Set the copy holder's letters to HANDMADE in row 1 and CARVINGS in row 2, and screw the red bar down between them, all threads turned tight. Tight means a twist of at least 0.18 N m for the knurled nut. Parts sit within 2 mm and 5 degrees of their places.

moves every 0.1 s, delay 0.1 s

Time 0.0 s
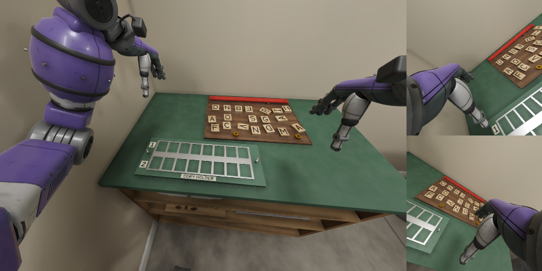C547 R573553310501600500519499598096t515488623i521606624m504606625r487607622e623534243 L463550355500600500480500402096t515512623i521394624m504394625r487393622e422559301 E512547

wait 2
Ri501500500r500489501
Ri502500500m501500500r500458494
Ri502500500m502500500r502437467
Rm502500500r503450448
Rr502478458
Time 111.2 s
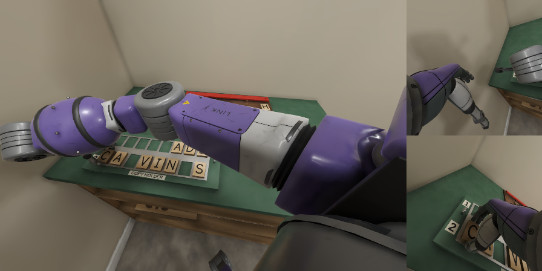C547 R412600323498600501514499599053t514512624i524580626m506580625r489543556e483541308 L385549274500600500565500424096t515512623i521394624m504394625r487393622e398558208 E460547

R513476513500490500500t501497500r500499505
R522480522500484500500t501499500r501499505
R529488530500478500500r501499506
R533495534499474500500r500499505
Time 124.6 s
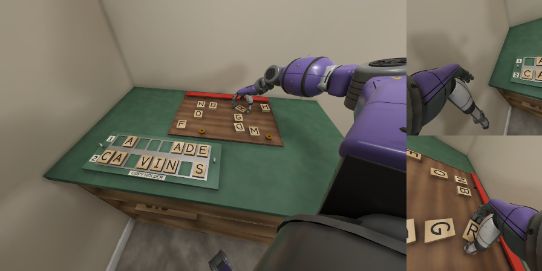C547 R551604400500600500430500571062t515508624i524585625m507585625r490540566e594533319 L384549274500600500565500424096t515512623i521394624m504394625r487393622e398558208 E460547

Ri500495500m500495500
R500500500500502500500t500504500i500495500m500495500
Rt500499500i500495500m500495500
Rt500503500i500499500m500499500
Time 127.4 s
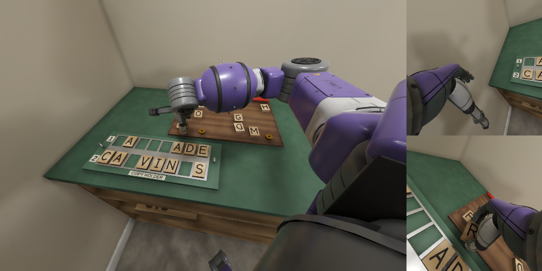C547 R477592348503600503483498599049t515515624i524578625m507578625r490543556e551539336 L384549274500600500565500424096t515512623i521394624m504394625r487393622e398558208 E460547

R457500470500509499500e438508500
R456500469500509500500e437505495
R456501469500510500500e438495491
R455502469500510499500e436485486
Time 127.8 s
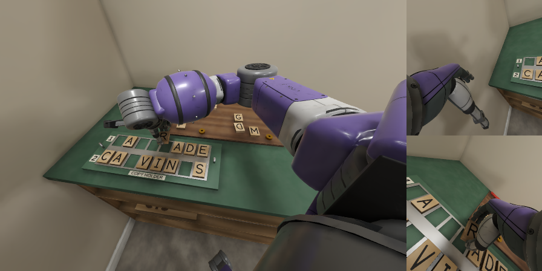C547 R461591337504600502495498600049t515515624i524578625m507578625r490543556e532541336 L385549274500600500565500424096t515512623i521394624m504394625r487393622e398558208 E460547

R457505470501509499500e438481481
R462510473501508500500e447484479
R467514477500507500500e456493478
R479512485500505500500
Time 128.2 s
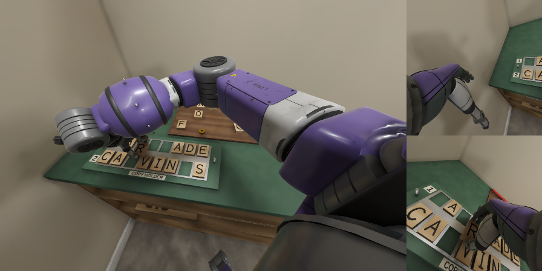C547 R444594324505600503509497600049t515515624i524578625m507578625r490543556e507535328 L384549274500600500565500424096t515512623i521394624m504394625r487393622e398558208 E460547

R489507492
R496503497500501500500
hold
hold
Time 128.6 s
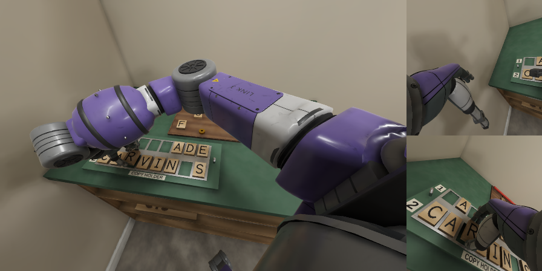C547 R437597320506600503514497599049t515515624i524578625m507578625r490543556e499536323 L384549274500600500565500424096t515512623i521394624m504394625r487393622e398558208 E460547

hold
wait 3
R499503500
R498506500500499500500
R498508500
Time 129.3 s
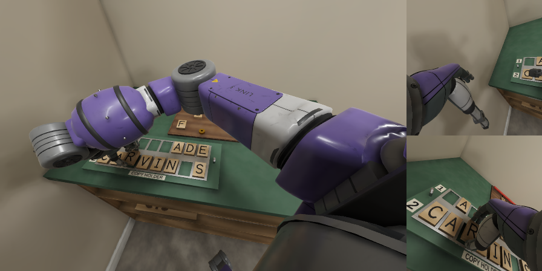C547 R437598320505600503514497599049t515515624i524578625m507578625r490543556e498536323 L384549274500600500565500424096t515512623i521394624m504394625r487393622e398558208 E460547

R499508500
R500506500
R500503500
hold
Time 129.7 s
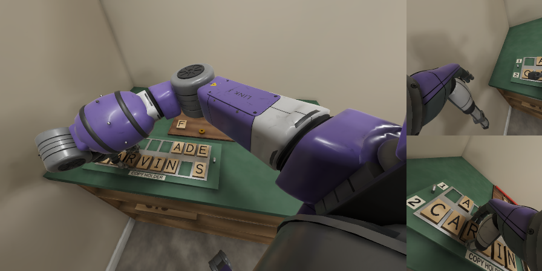C547 R437601320506600503513497599049t515515624i524578625m507578625r490543556e498538323 L384549274500600500565500424096t515512623i521394624m504394625r487393622e398558208 E460547

hold
R498501499
R497501498
R498501499500500501500
R500501500499500502500
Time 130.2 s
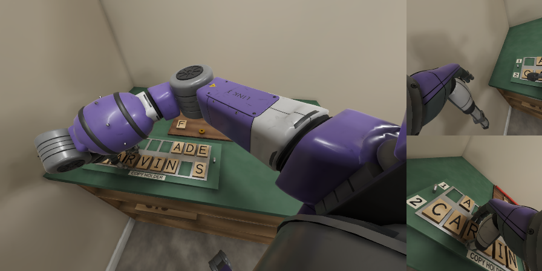C547 R436601319506600503513497599049t514515624i524578625m507578625r490543556e498538322 L384549274500600500565500424096t515512623i521394624m504394625r487393622e398558208 E460547

R501502500498500504500
R502502501498500504500
R502502501499500503500
hold
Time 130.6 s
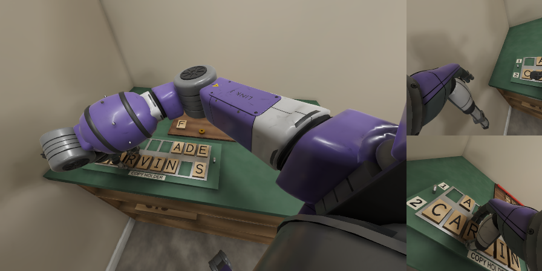C547 R436602320501600500513500599049t514515624i524578625m507578625r490543556e500539324 L384549274500600500565500424096t515512623i521394624m504394625r487393622e398558208 E460547

hold
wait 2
R500500500t502516498i500492499m499492498
Rt501505500i500497500m500497500
R500499500t500499500i500501500m500501500
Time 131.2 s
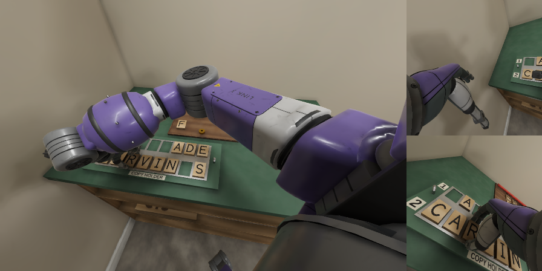C547 R436602320500600501513499599049t515514624i524578625m507578625r490543556e500539324 L384549274500600500565500424096t515512623i521394624m504394625r487393622e398558208 E460547

R500498500
R500495500t500499500i500502500m500502500
R502491501t500498500i500502500m500502500e501491502
R508482503500503500500t500496500i500504500m500505500r500499502e504479505
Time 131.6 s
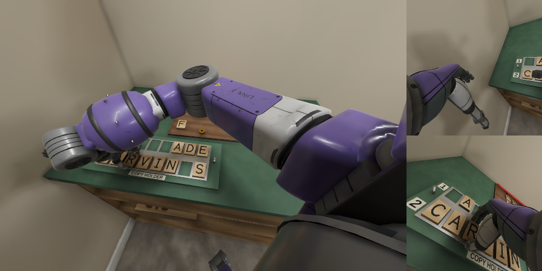C547 R436601320500600500513500599053t515512624i524580625m507580626r490543556e501539324 L384549274500600500565500424096t515512623i521394624m504394625r487393622e398558208 E460547

R516475507500506500500t500497500m500504500r500499505e509468508
R529479512500511500500r500497506e516464510
R540487517500515500500r500498506e525470513
R547494520500517499500r500499505e531477514
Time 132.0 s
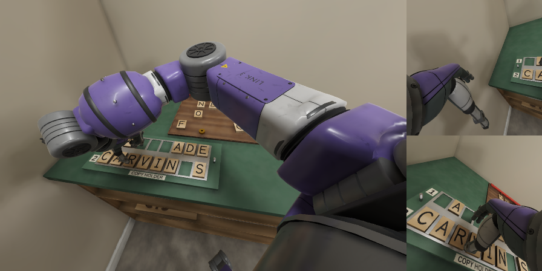C547 R443593322500600501522499598060t515509624i524584625m507584626r490541560e504527327 L384549274500600500565500424096t515512623i521394624m504394625r487393622e398558208 E460547

R549499521499518499500e532486513
R549499521500519500500r500500502e537490513
R550501521500519499500
R550500521500518499500r500500501
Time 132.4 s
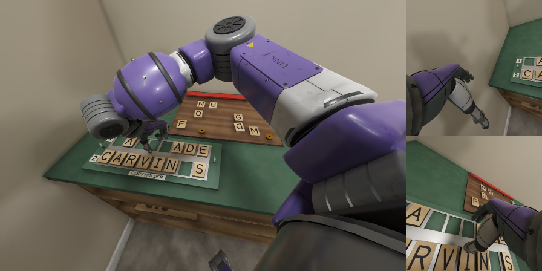C547 R464591331499600500546500589061t515509624i524584625m507584626r490540565e518520333 L385549274500600500565500424096t515512623i521394624m504394625r487393622e398558208 E460547

R549501520500518499500
R550500521500518500500e543501506
R550500521500518500500e542500503
R550500521500518499500e543501501
